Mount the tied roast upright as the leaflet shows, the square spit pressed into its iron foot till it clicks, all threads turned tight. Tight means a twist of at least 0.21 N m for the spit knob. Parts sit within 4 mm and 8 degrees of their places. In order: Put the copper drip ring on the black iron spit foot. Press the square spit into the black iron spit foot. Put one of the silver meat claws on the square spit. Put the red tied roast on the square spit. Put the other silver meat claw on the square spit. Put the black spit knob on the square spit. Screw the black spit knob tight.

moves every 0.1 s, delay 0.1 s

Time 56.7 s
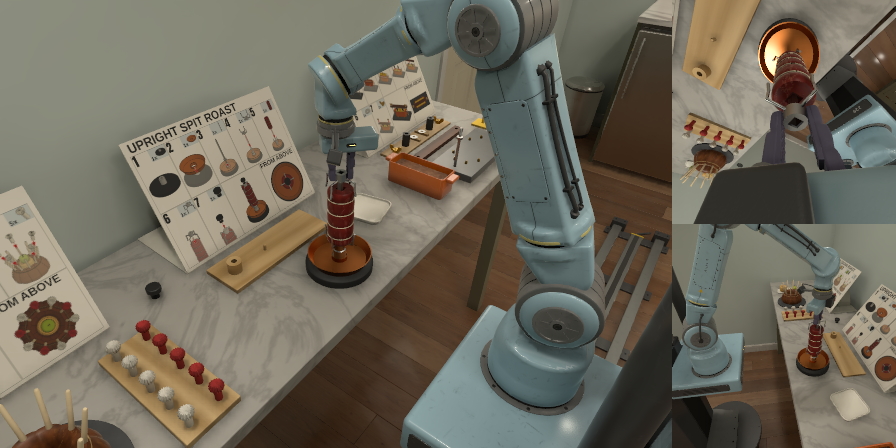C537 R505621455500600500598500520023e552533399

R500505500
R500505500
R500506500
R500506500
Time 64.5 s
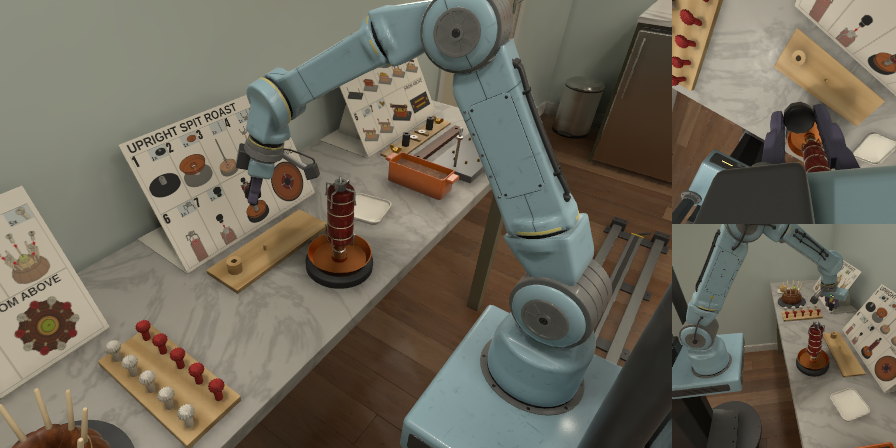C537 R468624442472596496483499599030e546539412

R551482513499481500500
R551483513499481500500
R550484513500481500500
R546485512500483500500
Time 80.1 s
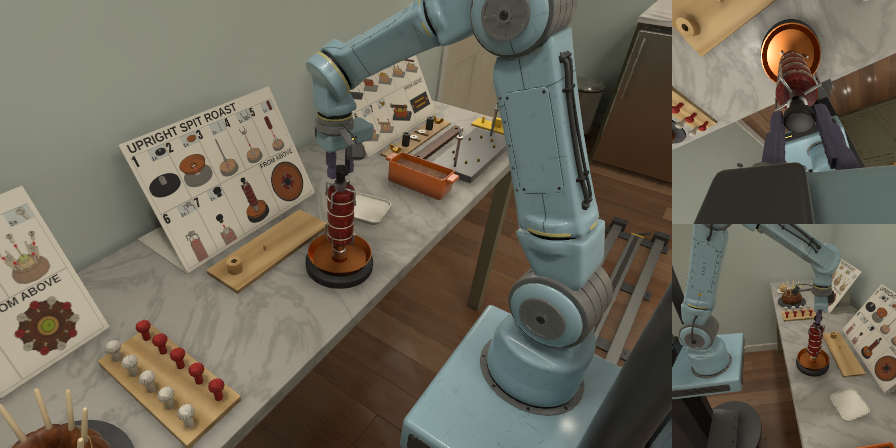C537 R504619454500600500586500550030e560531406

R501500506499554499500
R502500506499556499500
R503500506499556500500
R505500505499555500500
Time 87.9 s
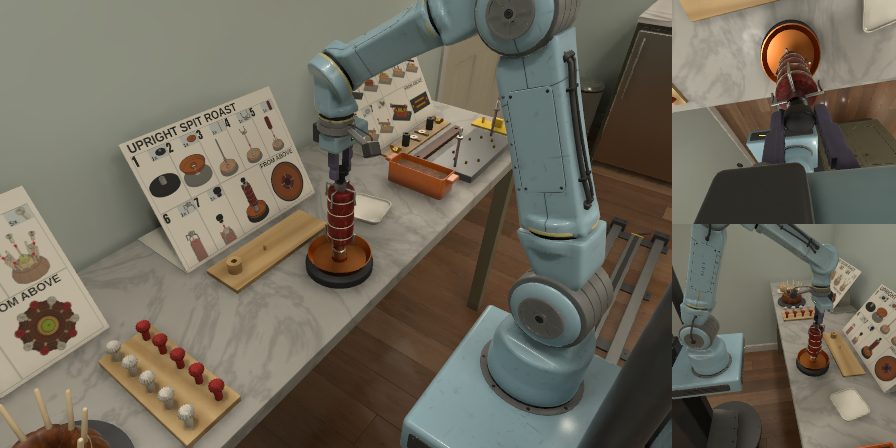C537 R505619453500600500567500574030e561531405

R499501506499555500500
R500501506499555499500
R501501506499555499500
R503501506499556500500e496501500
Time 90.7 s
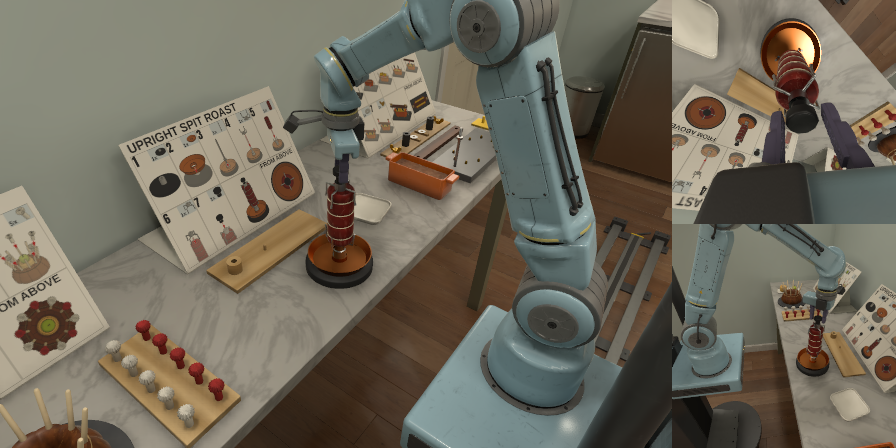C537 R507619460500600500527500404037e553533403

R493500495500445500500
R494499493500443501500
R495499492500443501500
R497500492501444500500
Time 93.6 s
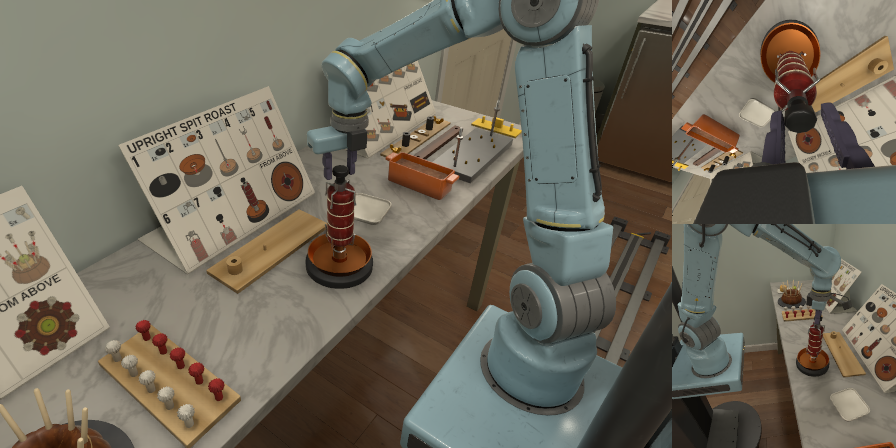C537 R511619457500600500409500458037e571532415

hold
hold
hold
R501500499500506500500
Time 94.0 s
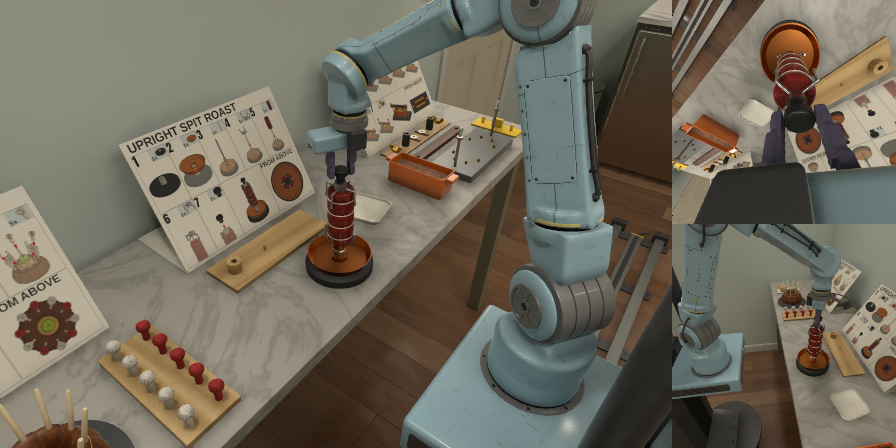C537 R511619457500600500409500458031e571532415

R501500497500525500494
R501500494500543500500
R501500493500550500500
R500500494500550500500
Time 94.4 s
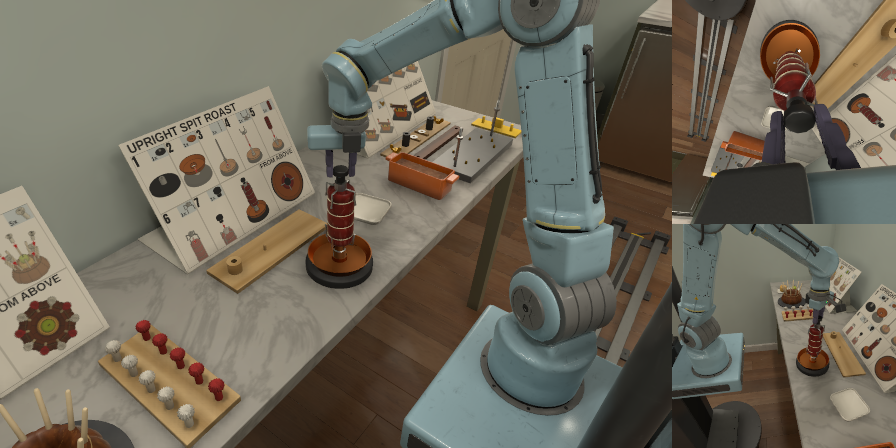C537 R511619456500600500400500501030e570531413

R498500494500550500500
R497500495500550499500
R496500495500551499500
R496500496500551500500
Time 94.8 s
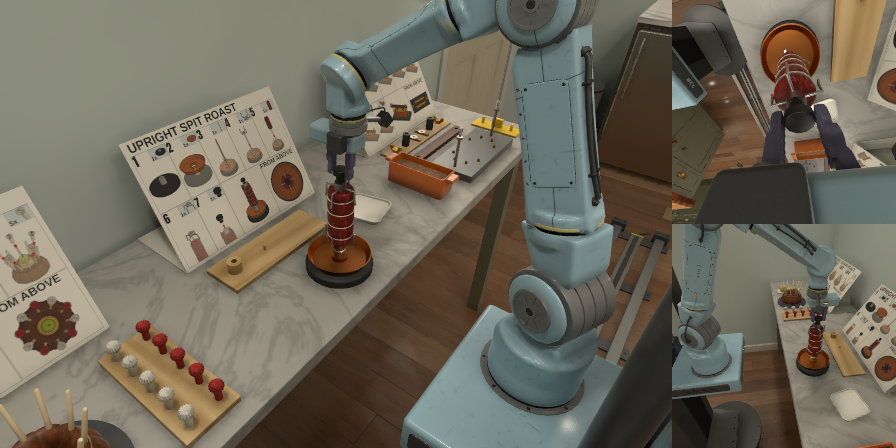C537 R510619453500600500428500569030e568530409

R495500497499550500500
R495500498499550499500
R494500499499550499500
R494501500499551499500
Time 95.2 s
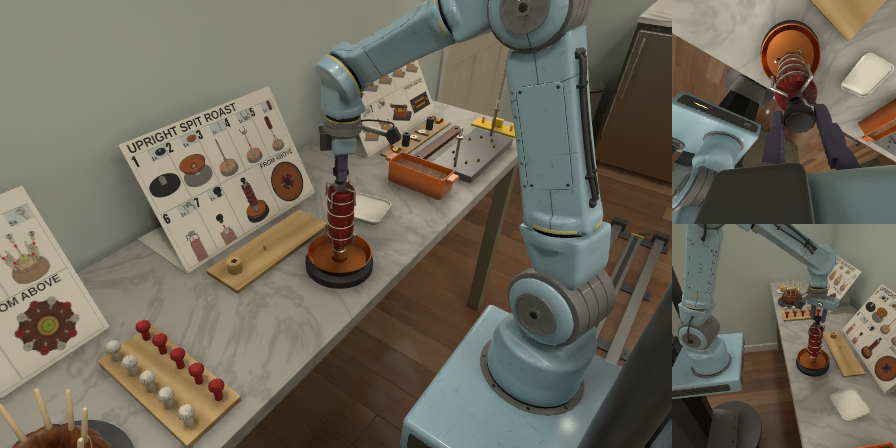C537 R508619452500600500495500600030e565530407

R495501502499552500500
R495501503499553500500
R496501504499553499500
R497501505499554499500
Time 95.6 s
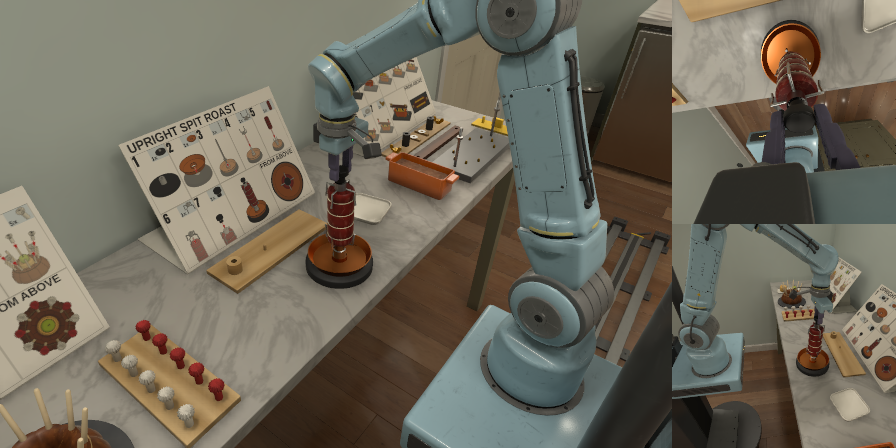C537 R505619453500600501566500575030e562531406

R498501506499555500500
R499501506499555500500
R500501506499555500500
R501501506499555500500
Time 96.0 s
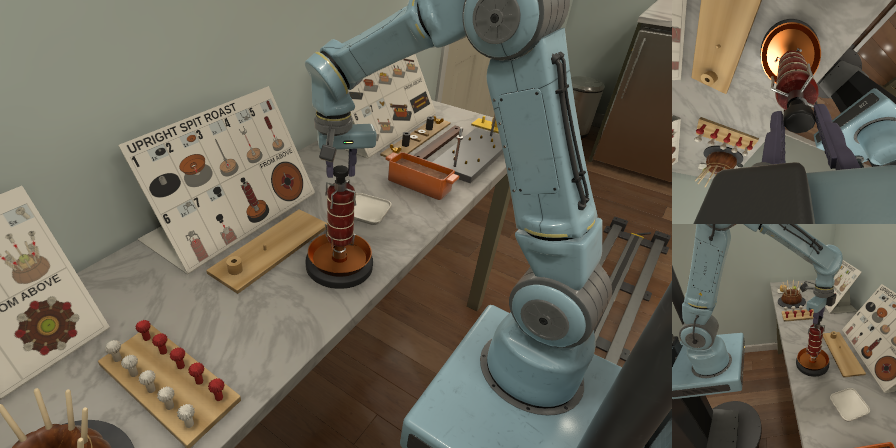C537 R504619456500600500600500503030e558532405

R503501506499556499500
R504501506499555499500
R505501504499555499500
R506501503499555499500
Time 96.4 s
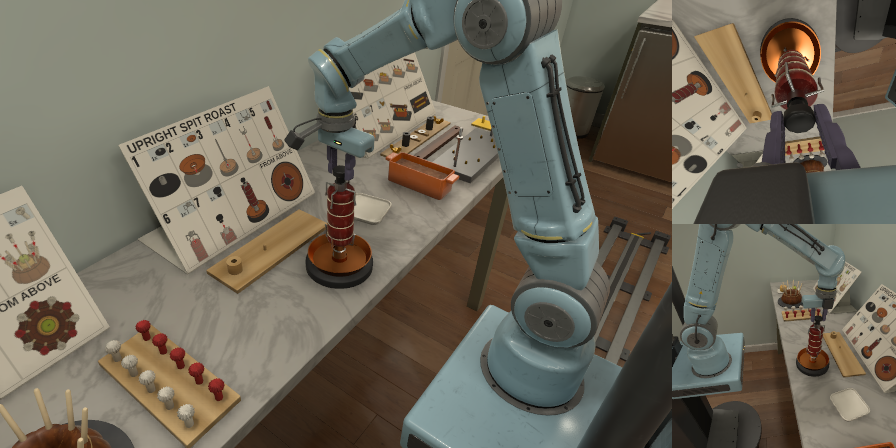C537 R505619459500600500569500428030e555532404

R507501502499555499500
R507501501499555499500
R507501499499555500500
R507501498500554500500
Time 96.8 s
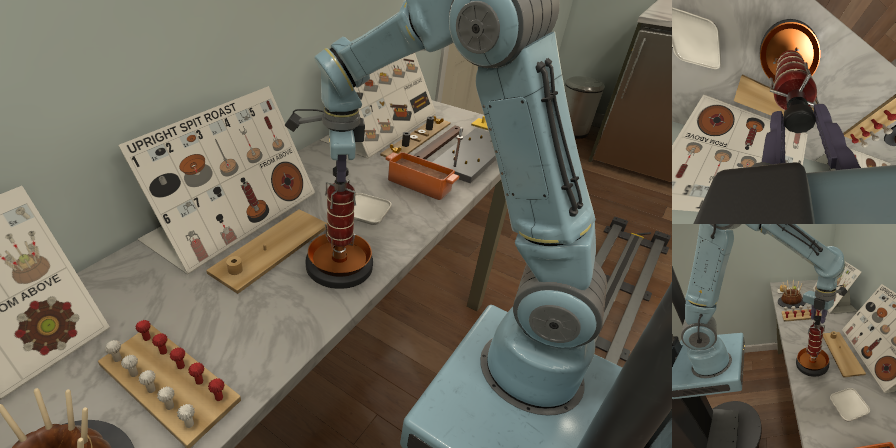C537 R508619460500600500494500400030e553533402

R505501498500539500500
R502501499499517500500
hold
hold
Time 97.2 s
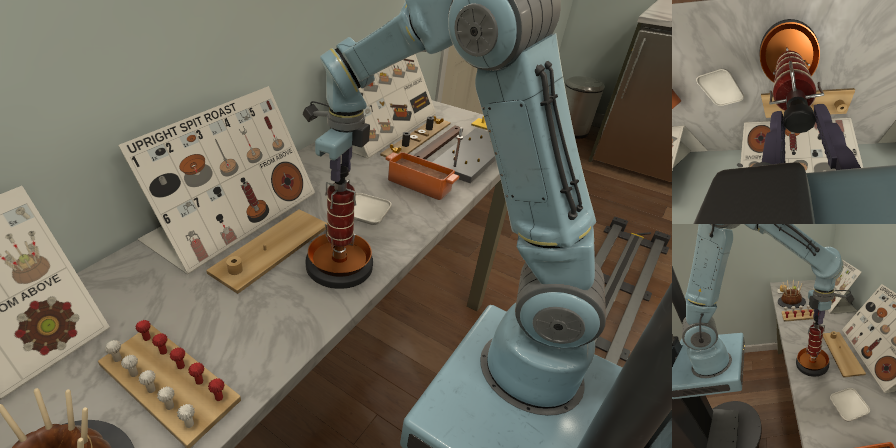C537 R510619459500600500450500413030e552532399

R500501500500499500510
R500501500500499500507
hold
hold
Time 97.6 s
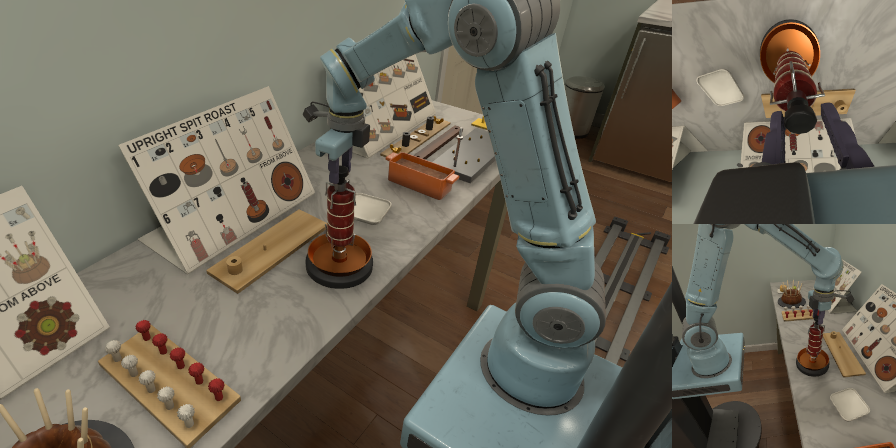C537 R510619459500600500451500413037e552532399

R499500500500498500500
R499500502500493500500
R498500503500483500500
R496500503500466500500
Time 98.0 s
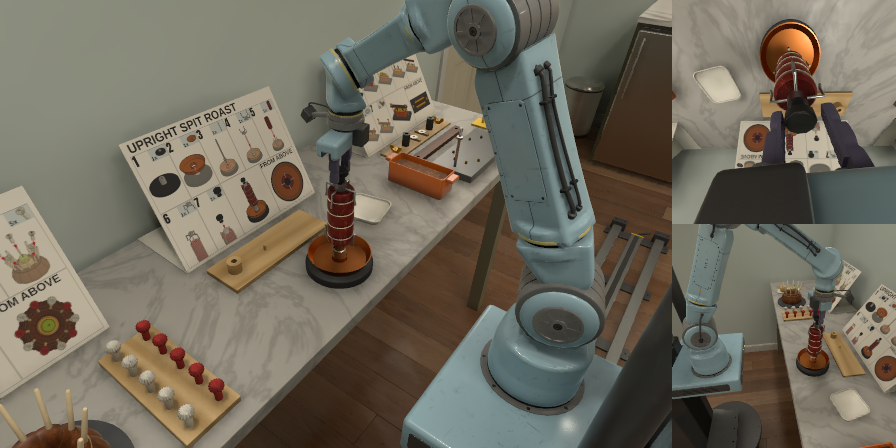C537 R509620460500600500458500409037e552532399

R493500502500452500500
R492500501500447501500
R492500499500446501500
R493499496500445500500
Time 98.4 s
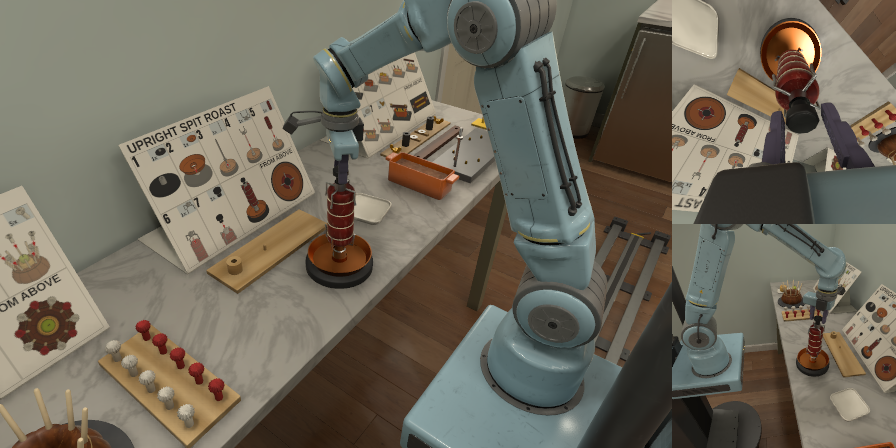C537 R506620460500600500527500404037e553533403

R493499494500445500500
R494500494500445500500
R495500493501445501500
R497500492500446501500
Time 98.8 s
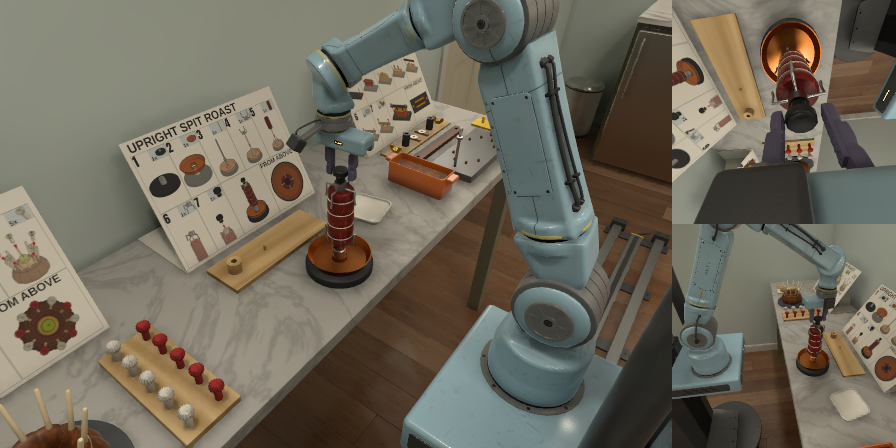C537 R504619458500600500589500455037e555533405

R499500491500445500500
R501500492501445500500
R502500492501446500500
R504500492500447500500
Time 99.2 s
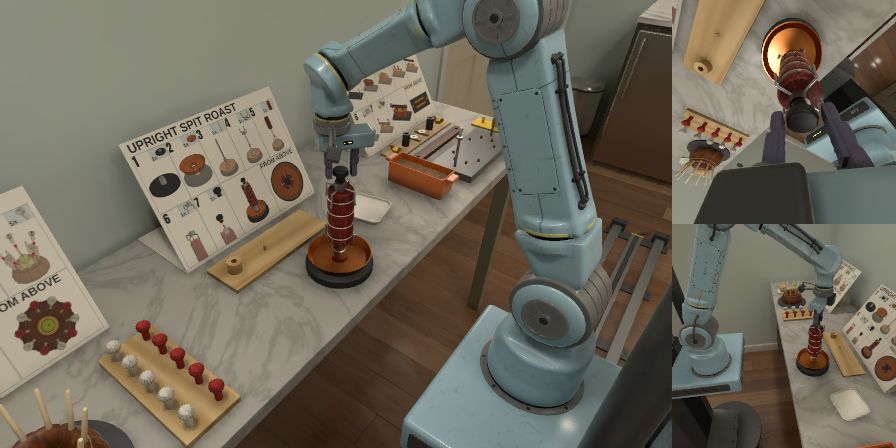C537 R503620454500600500594500535037e558532406

R505500493500447500500
R507500495500447500500
R508500496500448500500
R508500498500449500500
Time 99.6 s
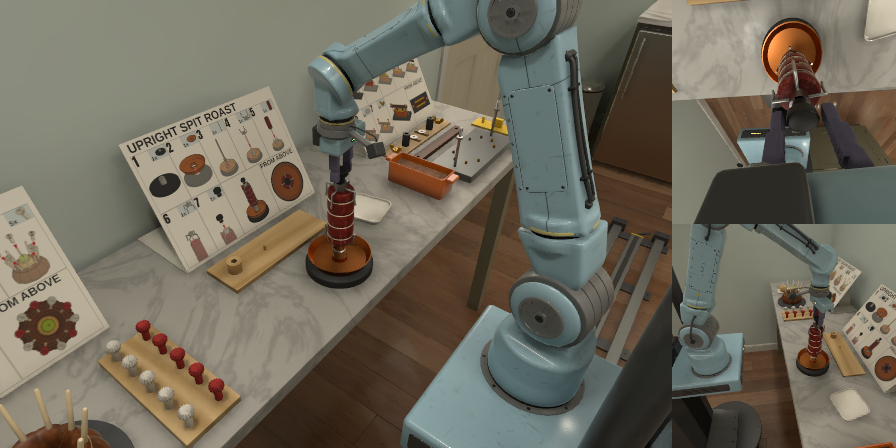C537 R506620452500600500541500591037e562531406

R508499499500450501500e512498504
R508500501500450501500
R508500503500451500500
R505500503500458500500
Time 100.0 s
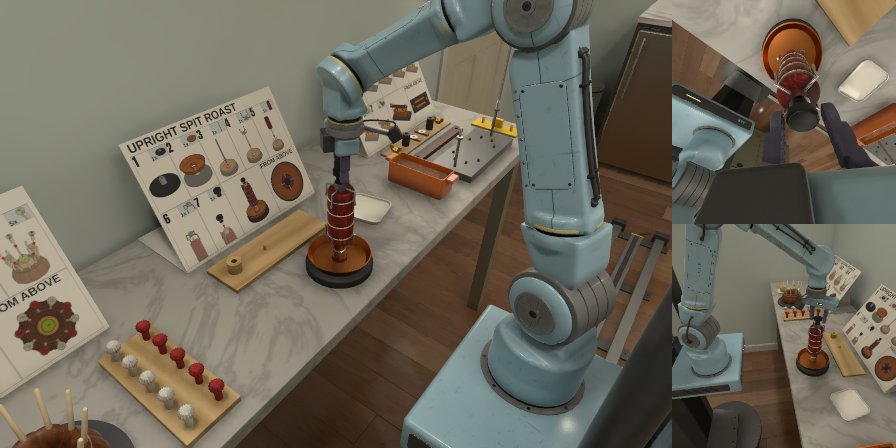C537 R509620452500600500467500594037e566530407

R502500504500469500500
R501500504500481500500
hold
hold
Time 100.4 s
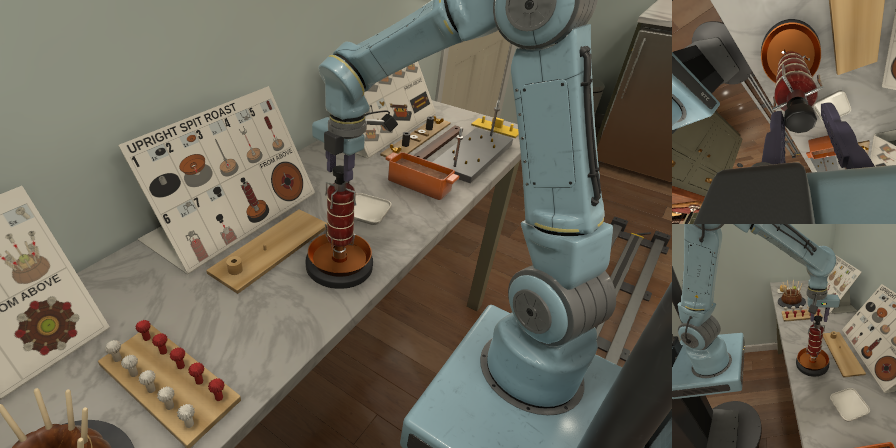C537 R510619453500600500432500574037e567530409

hold
R500501500500500500462
hold
R500500500
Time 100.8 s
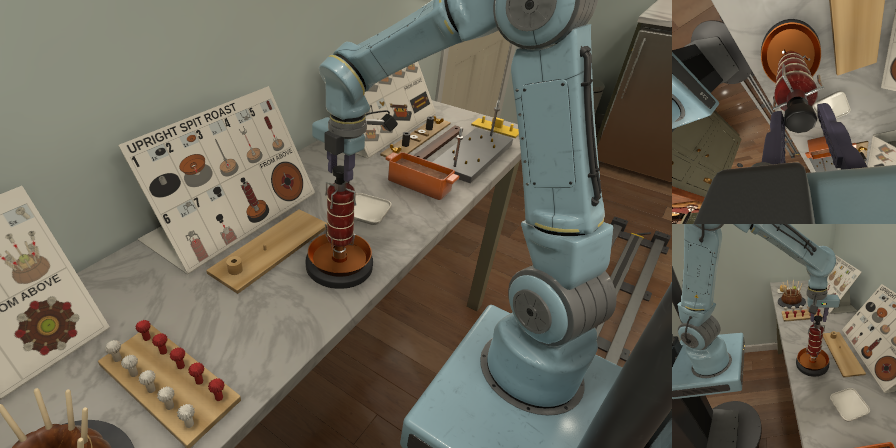C537 R510620453500600500432500574031e567530409

hold
R500500499500505500500
R498500498500523500500
R496500497500542500500
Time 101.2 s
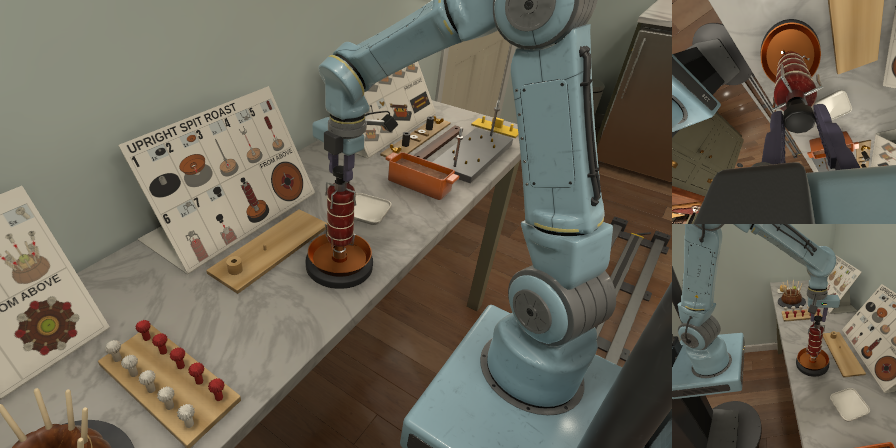C537 R510620453500600500438500578030e567530409

R494500497500550500500
R494500498500550500500
R494500500500550500500
R494500501500551499500
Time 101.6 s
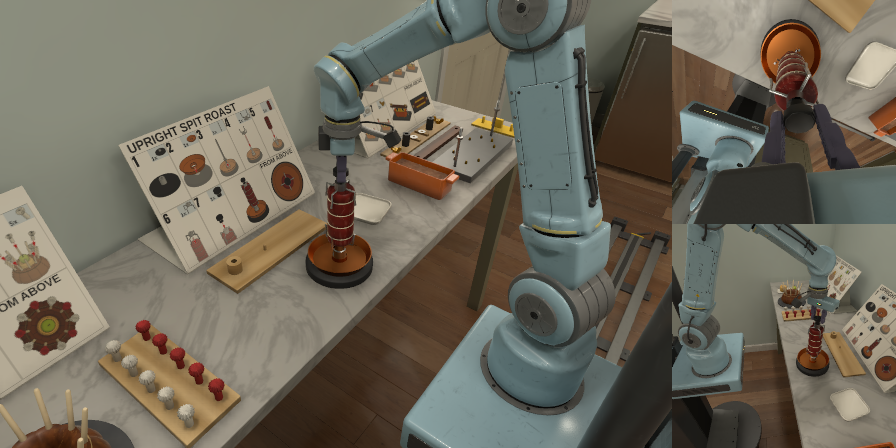C537 R507620452500600500506500600030e565530407

R494500502500551499500
R495500504500552500500
R496500505500553500500
R497500506499553499500
